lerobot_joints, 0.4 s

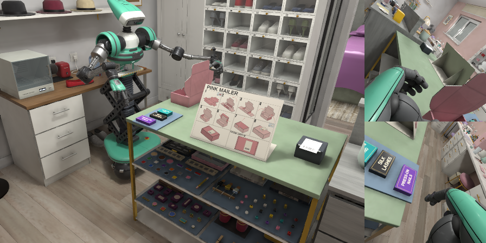R joints 16 55 15 95 48 -79 10, 501 -526 957, 0 0 -100, 96 -27 0, 96, tips 15 -12 123, 24 106 124, 7 106 126, -10 40 67, -21 39 60. L joints 62 32 -30 43 120 -59 1, 696 226 1031, 0 -98 -21, -100 0 -2, 60, tips 15 -9 125, 21 -84 125, 4 -84 125, -12 -85 122, -27 -87 109. Torso joints 263. Base. Camera 1680 -1597 1594, -51 74 -44, 82 58 3
{"right_j1.pos": 15.9, "right_j2.pos": 55.4, "right_j3.pos": 14.8, "right_j4.pos": 95.3, "right_j5.pos": 47.9, "right_j6.pos": -78.7, "right_j7.pos": 10.3, "right_grip.pos": 100, "right_thumb_x.pos": 15.3, "right_thumb_y.pos": -12.2, "right_thumb_z.pos": 122.7, "right_index_x.pos": 23.7, "right_index_y.pos": 105.8, "right_index_z.pos": 124.3, "right_middle_x.pos": 6.5, "right_middle_y.pos": 106.4, "right_middle_z.pos": 125.5, "right_ring_x.pos": -9.8, "right_ring_y.pos": 39.8, "right_ring_z.pos": 66.6, "right_little_x.pos": -21.2, "right_little_y.pos": 38.8, "right_little_z.pos": 59.8, "left_j1.pos": 62.3, "left_j2.pos": 32.2, "left_j3.pos": -29.6, "left_j4.pos": 42.8, "left_j5.pos": 119.9, "left_j6.pos": -59.3, "left_j7.pos": 0.6, "left_grip.pos": 62, "left_thumb_x.pos": 15.0, "left_thumb_y.pos": -9.0, "left_thumb_z.pos": 124.6, "left_index_x.pos": 21.1, "left_index_y.pos": -83.7, "left_index_z.pos": 125.0, "left_middle_x.pos": 4.0, "left_middle_y.pos": -84.0, "left_middle_z.pos": 125.3, "left_ring_x.pos": -12.3, "left_ring_y.pos": -84.6, "left_ring_z.pos": 121.7, "left_little_x.pos": -27.3, "left_little_y.pos": -87.1, "left_little_z.pos": 109.3, "t1.pos": 262.5, "forward.pos": 0.0, "left.pos": 0.0, "turn_left.pos": 0.0}

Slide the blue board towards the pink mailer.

{"right_j1.pos": 15.9, "right_j2.pos": 55.4, "right_j3.pos": 14.8, "right_j4.pos": 95.5, "right_j5.pos": 47.9, "right_j6.pos": -78.9, "right_j7.pos": 10.4, "right_grip.pos": 100, "right_thumb_x.pos": 15.4, "right_thumb_y.pos": -12.3, "right_thumb_z.pos": 122.6, "right_index_x.pos": 23.8, "right_index_y.pos": 105.3, "right_index_z.pos": 124.2, "right_middle_x.pos": 6.6, "right_middle_y.pos": 106.6, "right_middle_z.pos": 125.5, "right_ring_x.pos": -9.6, "right_ring_y.pos": 39.1, "right_ring_z.pos": 66.4, "right_little_x.pos": -21.0, "right_little_y.pos": 38.7, "right_little_z.pos": 59.4, "left_j1.pos": 62.1, "left_j2.pos": 32.4, "left_j3.pos": -29.5, "left_j4.pos": 43.2, "left_j5.pos": 120.0, "left_j6.pos": -59.3, "left_j7.pos": 0.7, "left_grip.pos": 62, "left_thumb_x.pos": 15.1, "left_thumb_y.pos": -9.1, "left_thumb_z.pos": 124.6, "left_index_x.pos": 21.1, "left_index_y.pos": -83.9, "left_index_z.pos": 125.0, "left_middle_x.pos": 4.1, "left_middle_y.pos": -84.0, "left_middle_z.pos": 125.2, "left_ring_x.pos": -12.3, "left_ring_y.pos": -84.8, "left_ring_z.pos": 121.7, "left_little_x.pos": -27.9, "left_little_y.pos": -86.4, "left_little_z.pos": 109.4, "t1.pos": 262.6, "forward.pos": 65.2, "left.pos": -67.2, "turn_left.pos": 4.4}
